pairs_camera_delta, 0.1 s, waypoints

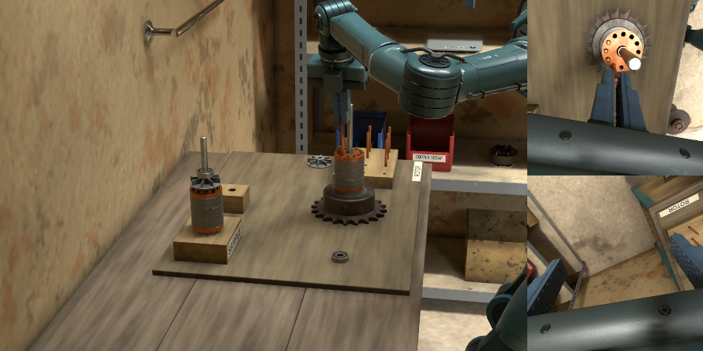R 481 -401 1985, 2 93 38, -45 35 -83, 110. L 151 -115 1702, 11 82 56, 93 12 -35, 5. Base. Camera 1579, -2 -93 -38

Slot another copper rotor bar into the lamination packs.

R: position x=+0 y=+0 z=+0 | L: position x=+2 y=+39 z=+15 rotation rx=+0.2 ry=+0.1 rz=+0.0 grip=-5 | base forward=+0 left=+0 turn_left=+0.0
